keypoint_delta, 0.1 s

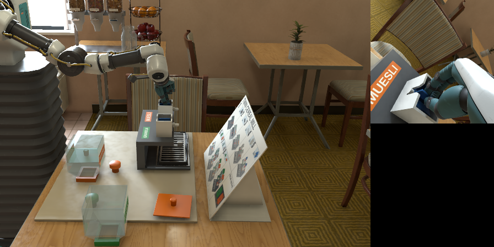R -70 559 1406, 22 97 10, -6 -9 99, 0, tips 14 40 124, 23 53 125, 5 53 125, -10 43 56, -22 42 50. Base. Camera 1516, 1 42 91, 100 -2 0

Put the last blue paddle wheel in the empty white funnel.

R500500500500500495500499504t500497500i499503500m502503500r500500501l500500500 B500500500
